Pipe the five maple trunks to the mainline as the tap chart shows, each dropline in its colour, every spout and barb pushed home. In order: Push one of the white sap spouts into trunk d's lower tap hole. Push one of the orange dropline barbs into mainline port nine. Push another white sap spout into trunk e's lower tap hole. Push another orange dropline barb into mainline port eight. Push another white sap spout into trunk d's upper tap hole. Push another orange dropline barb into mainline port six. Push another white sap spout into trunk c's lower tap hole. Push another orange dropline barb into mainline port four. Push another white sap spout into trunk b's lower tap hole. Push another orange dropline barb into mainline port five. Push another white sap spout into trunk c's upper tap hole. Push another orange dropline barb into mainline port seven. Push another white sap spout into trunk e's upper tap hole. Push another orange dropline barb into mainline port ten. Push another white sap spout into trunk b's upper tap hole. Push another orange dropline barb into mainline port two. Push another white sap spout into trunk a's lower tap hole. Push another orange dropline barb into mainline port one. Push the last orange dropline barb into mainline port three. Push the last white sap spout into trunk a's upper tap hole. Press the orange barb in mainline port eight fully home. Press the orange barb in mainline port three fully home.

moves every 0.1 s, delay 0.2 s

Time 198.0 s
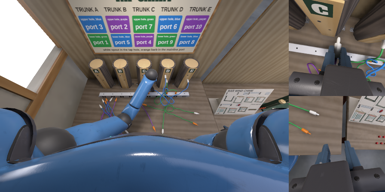C562 R638662281521584550591465522036e555650245 L508664374498587550600501502015e469639280 E500562

hold
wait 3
L499499500
hold
hold
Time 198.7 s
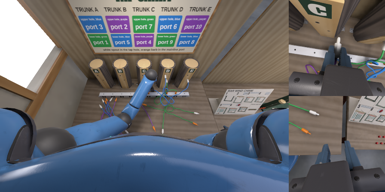C562 R638662281521584550591465522036e555650245 L508666375499587550600500502015e469639281 E500562

hold
L497508500501500500500
L493516501502500500500
L490523502504500500500
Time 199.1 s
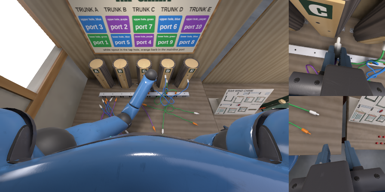C562 R638662281521584550591465522036e555650245 L508666375499586550600500502015e469639281 E500562

L488527502505499500500
L487528502505499499500
L488526502505500499500
L492517505
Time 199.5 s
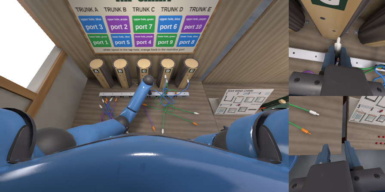C562 R638662281521584550591465522036e555650245 L503677376498584555600500503015e466642276 E500562

L496509509
L499503510501500500500
L500501510
L500499510
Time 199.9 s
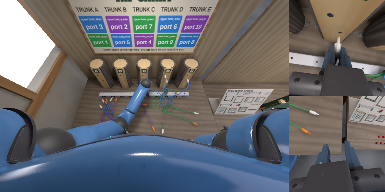C562 R638662281521584550591464522036e555650246 L500683379499581558600500503015e463643275 E500562

L500499508
L500499506
hold
hold
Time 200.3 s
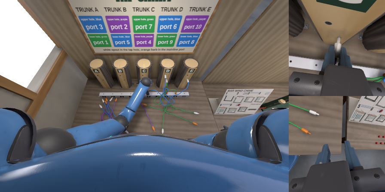C562 R638662281521584550591464522036e555650246 L500683382499582558600500503015e464642278 E500562

hold
L500500504
L499500503
hold
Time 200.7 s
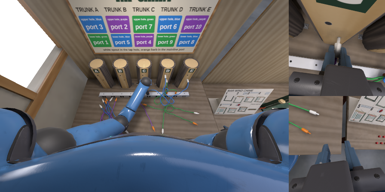C562 R638662281521584550591464522036e555650246 L500683382499582558600500503015e464642278 E500562

hold
L500499503
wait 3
L499500504
L500499504
hold
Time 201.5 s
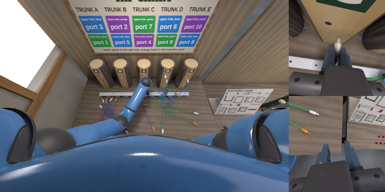C562 R638662281521584550591465522036e555650246 L500683382499581558600500503015e464642277 E500562

L500501503
L499501504
L499499504
hold
L498500503
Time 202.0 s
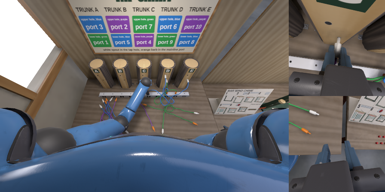C562 R638662281521584550591464522036e555650246 L500683382499581558600500503015e464642278 E500562

L499499504
L500498504
hold
L501499503
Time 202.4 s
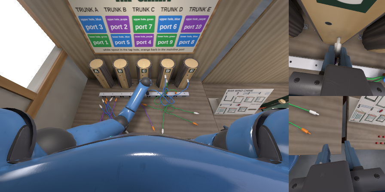C562 R638662281521584550591465522036e555650246 L500683382499582558600499502015e464642277 E500562

L500501502
hold
L499501502
L500500503
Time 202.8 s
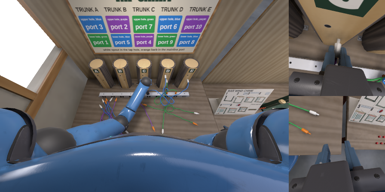C562 R638662281521584550591464522036e555650245 L500683382499581559600500503015e464642277 E500562

L500500504501500500500
L500500505
L500500506
L500499507
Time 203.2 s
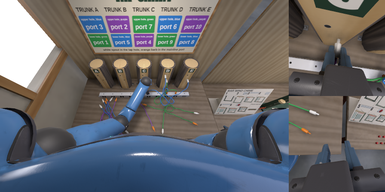C562 R638662281521584550591464522036e555650246 L500683383499581559600500503015e464642278 E500562

L500499507502500500500
L500499508
L500499509
L500499509501499500500
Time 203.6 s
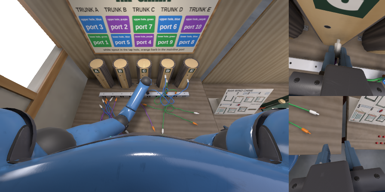C562 R638662281521584550591464522036e555651246 L500683384499581559600500502015e464642279 E500562

L500499510
L500499510501500500500
L500499509
L499499509501500500500
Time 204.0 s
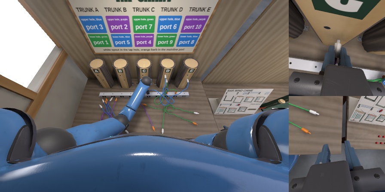C562 R638662281521584550591464522036e555651247 L500683384498581559600500503015e465641280 E500562

hold
L499500510501499500500
hold
L500502503500500500500
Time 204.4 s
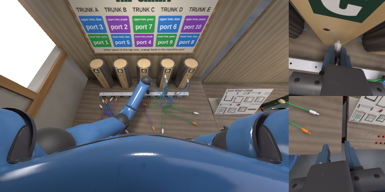C562 R638662281521584550591464522036e555651247 L500683385498582557600500503015e465641281 E500562

hold
hold
hold
hold
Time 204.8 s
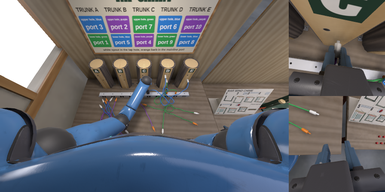C562 R638662281521584550591465522036e555650246 L500683384498582557600500503015e465641280 E500562

L498502502
L496502501
hold
hold
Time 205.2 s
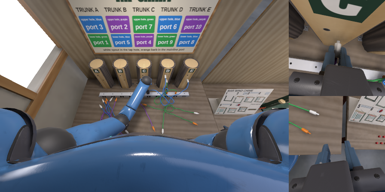C562 R638662281521584550591465522036e555650246 L500683384498582558600500503015e465641280 E500562

hold
hold
hold
L500502500
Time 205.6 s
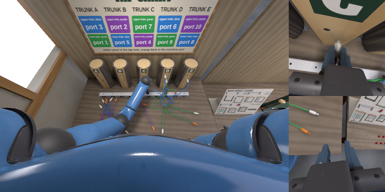C562 R638662281521584550591465522036e555650246 L500683384499582558600500502015e464641279 E500562

L503502500
L503502500
hold
hold
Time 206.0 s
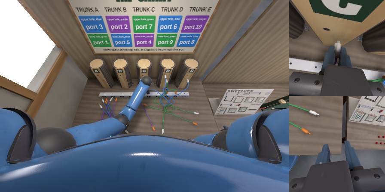C562 R638662281521584550591464522036e555650246 L501683384498581558600500503015e465641279 E500562

hold
L500502500
L499502500
hold
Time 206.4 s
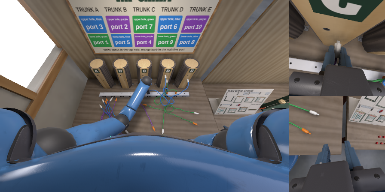C562 R638662281521584550591464522036e555650246 L501683384498581558600501503015e465641279 E500562

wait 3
L500502500499501500511
hold
L500502499499500500500
hold
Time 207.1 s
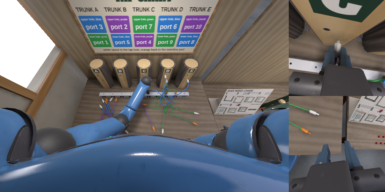C562 R638662281521584550591464522036e555650246 L500683384498582558600500503015e465641279 E500562

L500500499
L500500494498500500500
L500502487496500500500
L500503484495500499500
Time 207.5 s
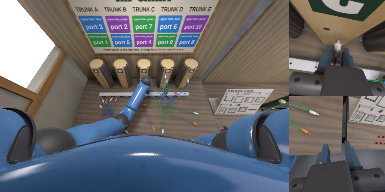C562 R638662281521584550591465522036e555650245 L500683383498582557600501503026e465641279 E500562

L500503484495501499500
L500502487496501500500
L499502489497500500500
L500501494
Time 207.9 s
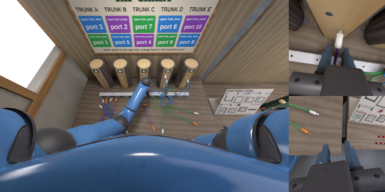C562 R638662281521584550591465522036e555650246 L500684377499586552600500502026e464642276 E500562

L500500498499500500500
hold
L500500500500500500483
hold
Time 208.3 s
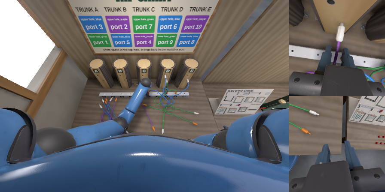C562 R638662281521584550591465522036e555650245 L500685374499587549600500502026e463643275 E500562

hold
hold
hold
L500500503
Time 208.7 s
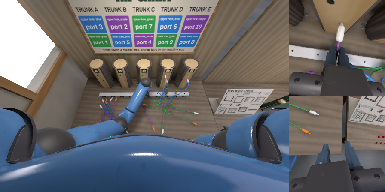C562 R638662281521584550591465522036e555650245 L500685374499587549600500502007e463643275 E500562

L500500505
L500499506
L500500505
L500500505
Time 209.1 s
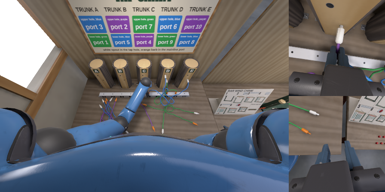C562 R638662281521584550591465522036e555650245 L500685376499587549600500502007e464643276 E500562

L500499506
L500499506
L500499508
L500499510
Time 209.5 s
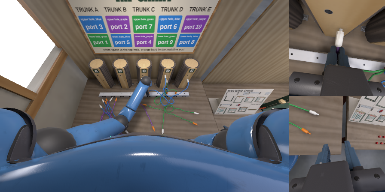C562 R638662281521584550591465522036e555650246 L500685378499587549600500502007e464642278 E500562

L499498512
L499498513
L499498514
L500498512
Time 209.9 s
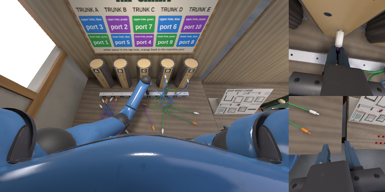C562 R638662281521584550591464522036e555651247 L500686379499588548600500502008e465641281 E500562

hold
L500497507
L500497503
L500497499
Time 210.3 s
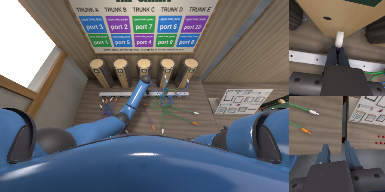C562 R638662281521584550591464522036e555651247 L500686380499588547600500502008e465640282 E500562

L500497496
L500497496
hold
hold
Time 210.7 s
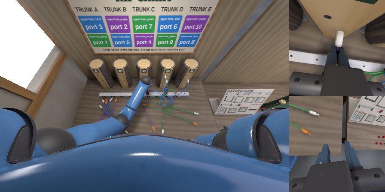C562 R638662280521584550591465522036e555650245 L500685378499587549600500502007e464641278 E500562

hold
hold
hold
L500501500
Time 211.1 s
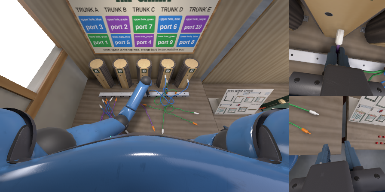C562 R638662281521584550591464522036e555650246 L500685378499587549600500502007e464642279 E500562

hold
hold
hold
hold
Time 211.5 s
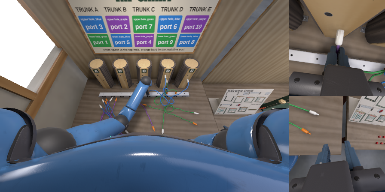C562 R638662281521584550591465522036e555650245 L500685378499587549600500502007e464642278 E500562

hold
L501500500500500500523
hold
hold
hold
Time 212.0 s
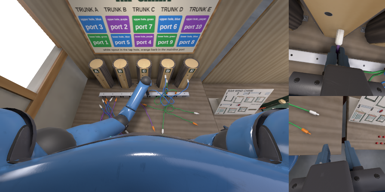C562 R638662281521584550591465522036e555650245 L501685378499587549600500502007e464642278 E500562

hold
hold
L499495498
L499487493
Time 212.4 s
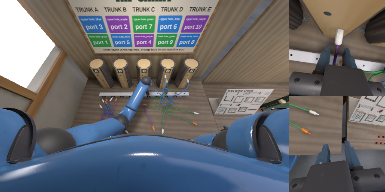C562 R638662281521584550591465522036e555650245 L501685378499587549600500502030e464642278 E500562

L500480487500500500506
L500476481
L500479470
L500486458499501501500
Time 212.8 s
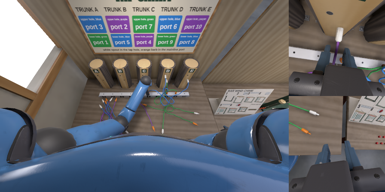C562 R638662281521584550591465522036e555650245 L501680375499587549600500502030e464642276 E500562

L502494452497506503500
L504500453495514506500
L505505460492520508500
L506509471491523508500
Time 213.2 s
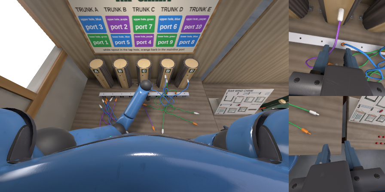C562 R638662281521584550591465522036e555650245 L501674358500588548600501498036e461647266 E500562

L507511478491525508500
L507511479491526508500
L506509479491526507500
L506508479491526505500
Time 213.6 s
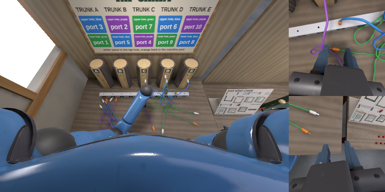C562 R638662281521584550591464522036e555650246 L504677344503593537593511464036e459648261 E500562

L506508479492526504500
L505508479492526504500
L505508479492527503500
L506507480492527501500
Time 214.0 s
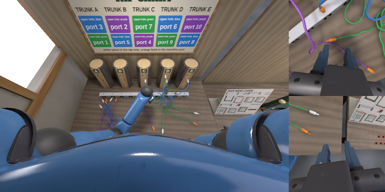C562 R638662281521584550591465522036e555650245 L507681335507597522570511429036e458648260 E500562

L506507479493527500500
L505506479493526500500
L505506479493526499500
L505506479493527498500
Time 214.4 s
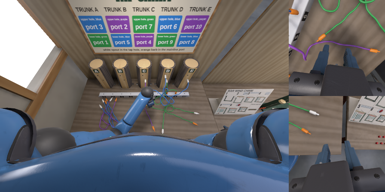C562 R638662281521584550591465522036e555650245 L510684326511599507535503406036e458648259 E500562

L505506478494527497500
L505505479494527496500
L504504479494527495500
L504504479494526494500
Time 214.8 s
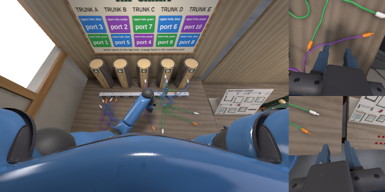C562 R638662281521584550591465522036e555650245 L512687316513599493495493400036e458648259 E500562

L504504480495525493500
L504504480496525491500
L504503480497525490500
L504503480497525489500
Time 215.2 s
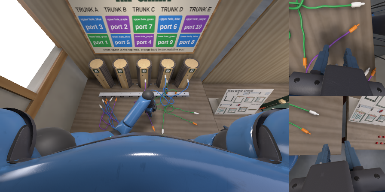C562 R638662281521584550591465522036e555650245 L514689307516596479455488412036e457649258 E500562

L504504479497525489500
L504507478496524489500
L504515478495522491500
L503525480494518494500
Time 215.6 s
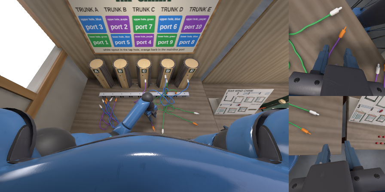C562 R638662281521584550591465522036e555650245 L516690299521593469427493432036e456649255 E500562

L502527484495513497500
L502521490498507498500
L502513494
L500505497
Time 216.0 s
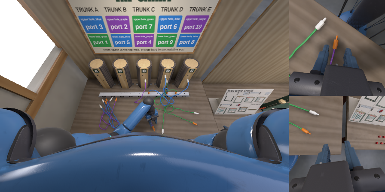C562 R638662281521584550591465522036e555650245 L518700289519587454408499460036e456649255 E500562

L499500500500500500500
hold
L500500500
hold
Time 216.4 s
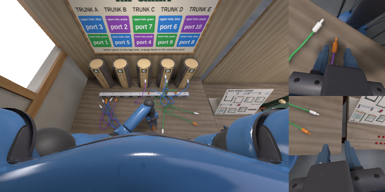C562 R638662281521584550591465522036e555650246 L518703288519587454407500462036e455649254 E500562

hold
R500500499 L500499499
hold
hold
hold
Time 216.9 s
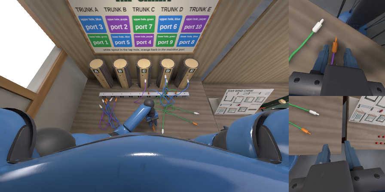C562 R638662281521584550591464522036e555650245 L518703288519587454407500462036e455649254 E500562

L501508499
L502516497500499500500
L503520496500498500500
L502522496
L501520497
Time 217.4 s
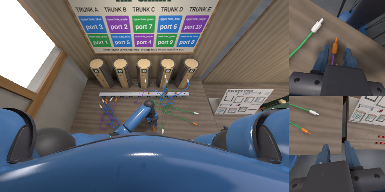C562 R638662280521584550591465522036e555650245 L519707287519587454408500462036e455649254 E500562

L501517499
L500513500
L500509500
L500505500
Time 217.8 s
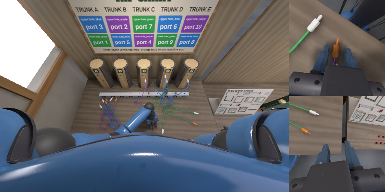C562 R638662281521584550591465522036e555650246 L520716286519587454408500461036e456649254 E500562

hold
hold
L500500500500500500464
hold
